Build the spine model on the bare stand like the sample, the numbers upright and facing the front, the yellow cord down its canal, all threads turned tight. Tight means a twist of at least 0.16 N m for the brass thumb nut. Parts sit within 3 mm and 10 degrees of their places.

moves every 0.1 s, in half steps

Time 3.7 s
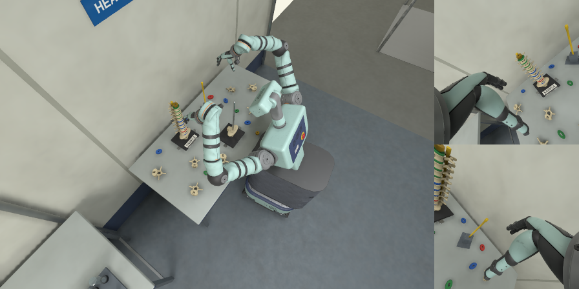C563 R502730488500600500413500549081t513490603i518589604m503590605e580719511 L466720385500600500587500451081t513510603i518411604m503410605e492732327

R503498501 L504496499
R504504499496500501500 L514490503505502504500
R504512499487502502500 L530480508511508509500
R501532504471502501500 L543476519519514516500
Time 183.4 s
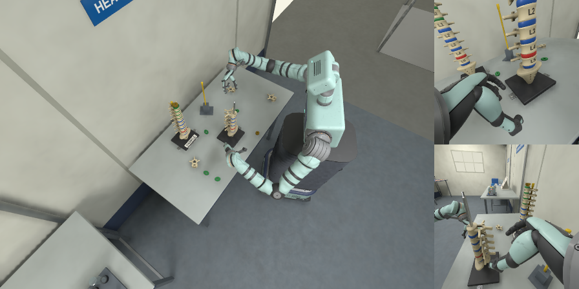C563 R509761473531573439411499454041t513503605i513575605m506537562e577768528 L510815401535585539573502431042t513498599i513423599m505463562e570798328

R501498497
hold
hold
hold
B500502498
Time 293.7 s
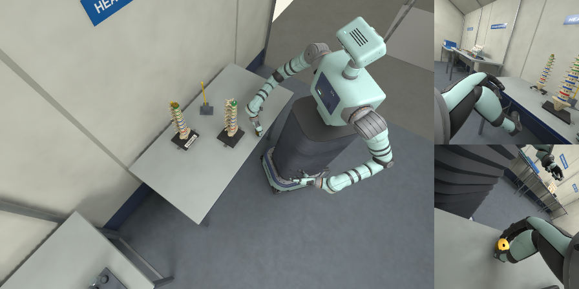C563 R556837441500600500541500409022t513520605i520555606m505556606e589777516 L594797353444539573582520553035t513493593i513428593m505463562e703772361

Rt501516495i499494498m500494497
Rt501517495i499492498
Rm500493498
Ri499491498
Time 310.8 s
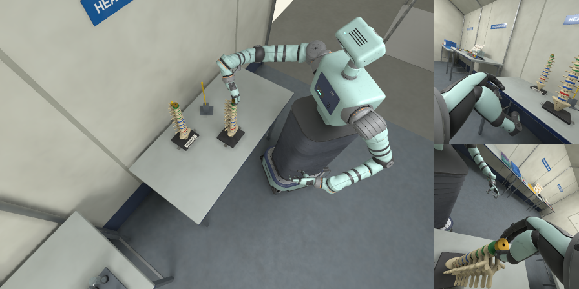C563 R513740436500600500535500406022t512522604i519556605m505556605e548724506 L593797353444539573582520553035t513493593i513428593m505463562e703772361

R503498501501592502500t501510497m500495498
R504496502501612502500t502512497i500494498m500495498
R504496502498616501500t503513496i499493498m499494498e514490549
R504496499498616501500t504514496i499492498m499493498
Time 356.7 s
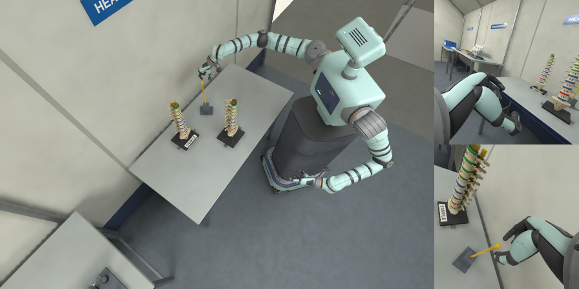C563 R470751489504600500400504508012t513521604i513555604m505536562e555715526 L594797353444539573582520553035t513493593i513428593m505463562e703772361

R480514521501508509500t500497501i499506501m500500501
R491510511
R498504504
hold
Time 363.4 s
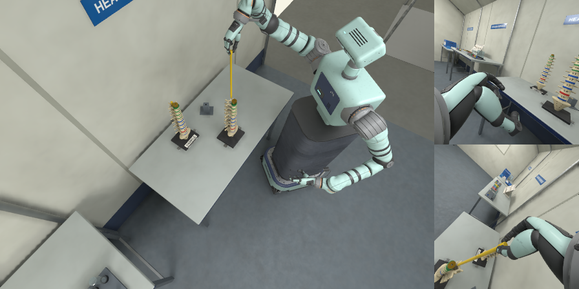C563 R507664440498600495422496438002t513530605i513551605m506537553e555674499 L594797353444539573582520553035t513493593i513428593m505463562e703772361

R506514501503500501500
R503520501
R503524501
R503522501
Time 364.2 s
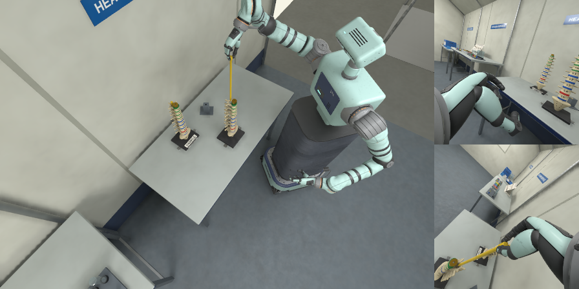C563 R507671441498600497422496438002t513530605i513551605m506537553e553679503 L594797353444539573582520553035t513493593i513428593m505463562e703772361

hold
hold
R503506501500498500500
R502518499
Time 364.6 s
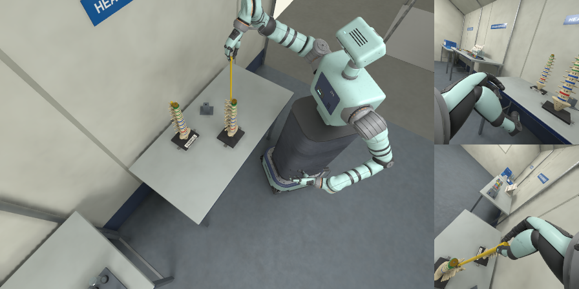C563 R508672440498600497422496437002t513530605i513551605m506537553e553679503 L594797353444539573582520553035t513493593i513428593m505463562e703772361

R501530502
R502538503
R502538503
R503538501
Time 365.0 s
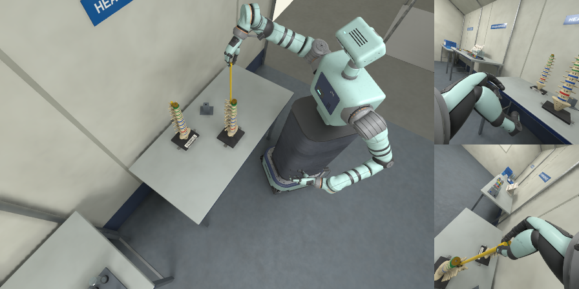C563 R507680440498600497423496437002t513530605i513551605m506537553e551685507 L594797353444539573582520553035t513493593i513428593m505463562e703772361

R503532501
R503522501
R503510501
hold
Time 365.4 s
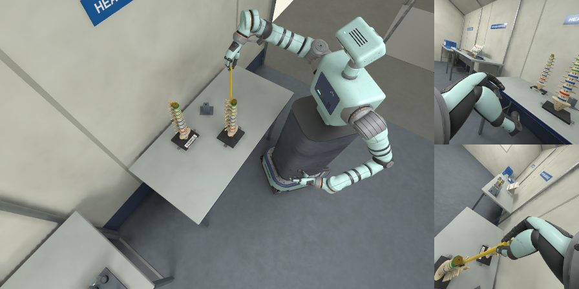C563 R508686440498600497423496437002t513530605i513551605m506537553e551688509 L594797353444539573582520553035t513493593i513428593m505463562e703772361

hold
hold
hold
R501510502
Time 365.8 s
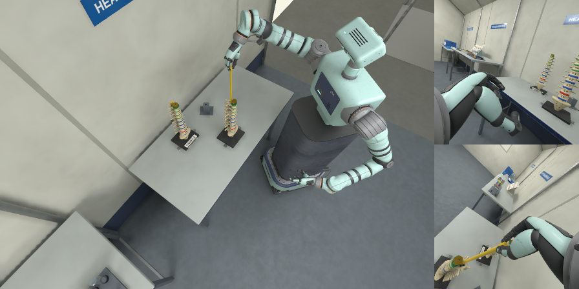C563 R508686440498600497423496437002t513530605i513551605m506537553e551688509 L594797353444539573582520553035t513493593i513428593m505463562e703772361

R501524502
R504536502
R504546502e495538513 Le499500498
R501554502
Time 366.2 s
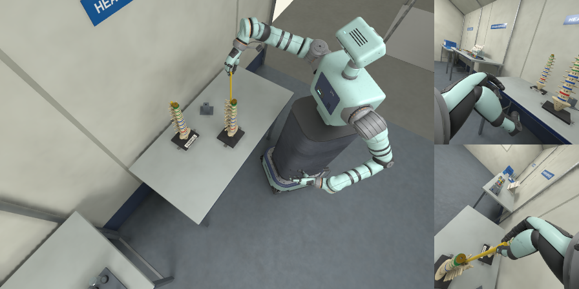C563 R508696440498600497423496437002t513530605i513551605m506537553e550694512 L594797353444539573582520553035t513493593i513428593m505463562e703772361

R501558502
R503558501
R504558502
R502560503498500501500
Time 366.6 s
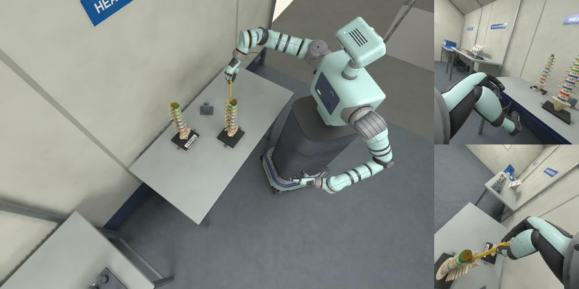C563 R508709440498600497423496437002t513530605i513551605m506537553e550703515 L594797353444539573582520553035t513493593i513428593m505463562e703772361

R501560502
R501558502
R503558501
R503560501e504544509
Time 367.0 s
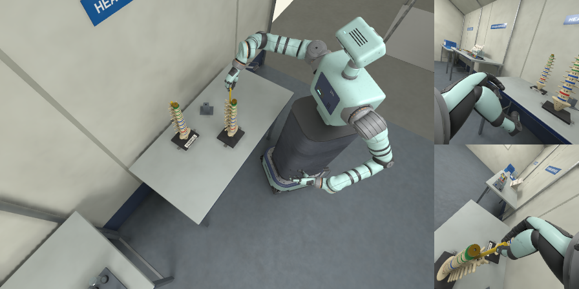C563 R508723440497600496423495437002t513530605i513551605m506537553e551711519 L594797353444539573582520553035t513493593i513428593m505463562e703772361

R503560501e505546507
R503558501e506544505
R501556502501502502500
R501550502
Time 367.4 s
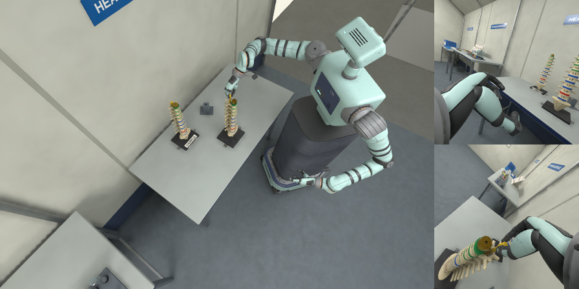C563 R507735440497600496422495437002t513530605i513551605m506537553e552721520 L594797353444539573582520553035t513493593i513428593m505463562e703772361

R503538501500500500500
R503524501
R503514501
hold
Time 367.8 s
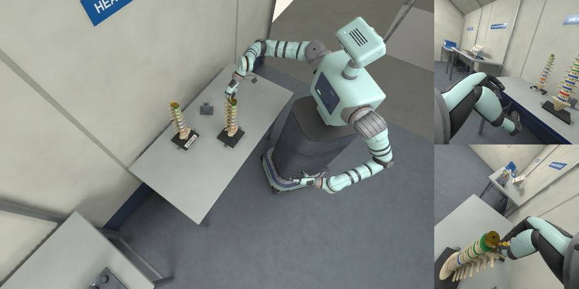C563 R508742440497600496422495437001t513530604i513551605m506537553e553725521 L594797353444539573582520553035t513493593i513428593m505463562e703772361

hold
R501500502t500509498i501490497
Rt500510497i502489496
Rt500508497i501491497
Rt501503499i501497499
Rt501499500i500501500
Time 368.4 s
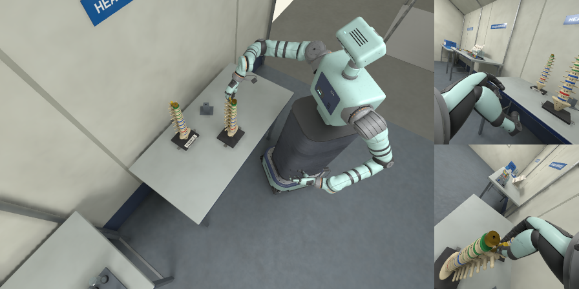C563 R507742440497600496422495437002t513530604i513550605m506537553e553725521 L594797353444539573582520553035t513493593i513428593m505463562e703772361

Rt501499500i500502500
Rt500498500i499502500
Rt500497500i499503500
Rt500493500i500506500m500500501
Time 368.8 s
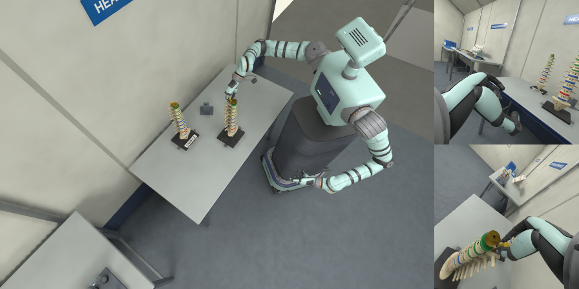C563 R507742440497600497422495437006t513527605i513554605m506537553e553725521 L594797353444539573582520553035t513493593i513428593m505463562e703772361

Rt500489500i500510500m500498503
Rt500490500i500508500m500499506
Rm500501506
Rm500500505
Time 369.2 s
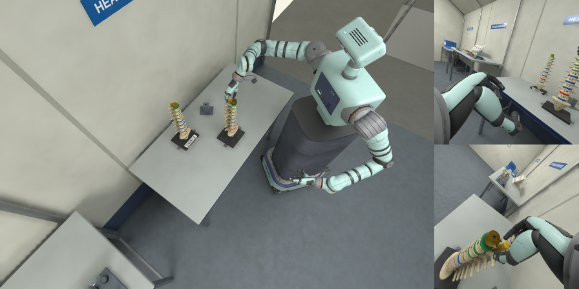C563 R507742440497600497422495437020t513517605i513562605m506537559e553725521 L594797353444539573582520553035t513493593i513428593m505463562e703772361

Rm500500504
hold
hold
hold
R503480501
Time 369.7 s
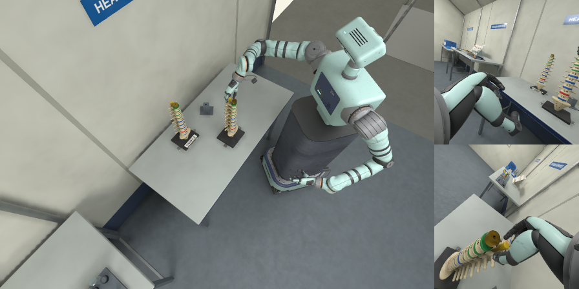C563 R508742440497600497422495437021t513516605i513563605m506536562e553725521 L594797353444539573582520553035t513493593i513428593m505463562e703772361

R505462507
R506458530499502498500
R510460556499504496500
R515470585498504494500
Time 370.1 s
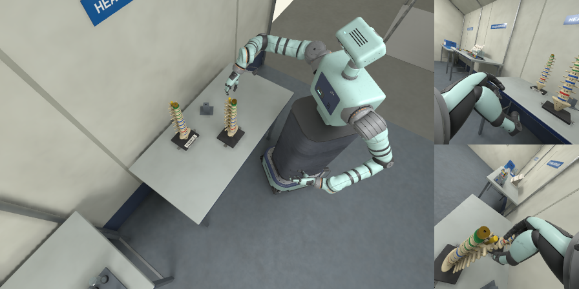C563 R508735447498600496421496439021t513516605i513563605m506536562e555720526 L594797353444539573582520553035t513493593i513428593m505463562e703772361

R518482600
R519486591500500500500
R518484572502498503500e544492552
R515484550502496503500
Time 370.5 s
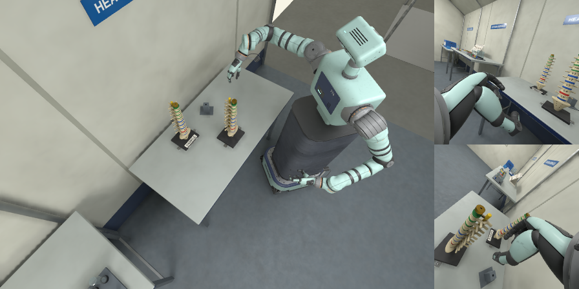C563 R512731467498600496421496438021t513516605i513563605m506536562e565717541 L594797353444539573582520553035t513493593i513428593m505463562e703772361

R512488531502496503500
R506492515
R502494503
hold
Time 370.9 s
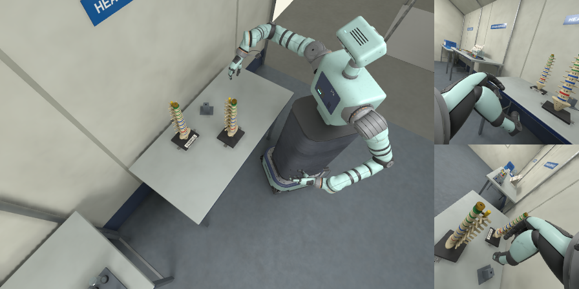C563 R513730470497600496422495437021t513516605i513563605m506536562e568716544 L594797353444539573582520553035t513493593i513428593m505463562e703772361

hold
hold
hold
hold
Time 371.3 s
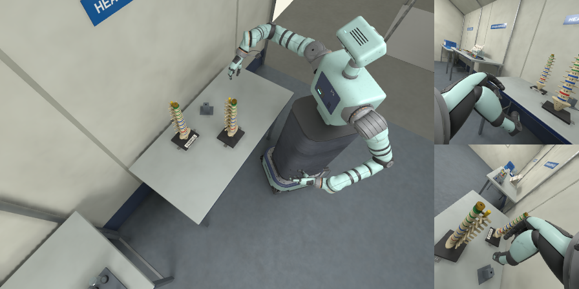C563 R513730470497600497422495437021t513516605i513563605m506536562e568716544 L594797353444539573582520553035t513493593i513428593m505463562e703772361

hold
R502496499
hold
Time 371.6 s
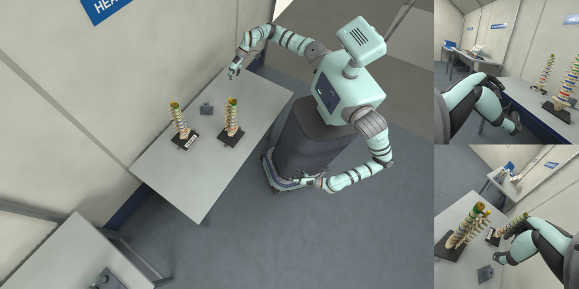C563 R513730470497600497422495437021t513516605i513563605m506536562e568716544 L594797353444539573582520553035t513493593i513428593m505463562e703772361

hold
hold
hold
hold
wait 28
done
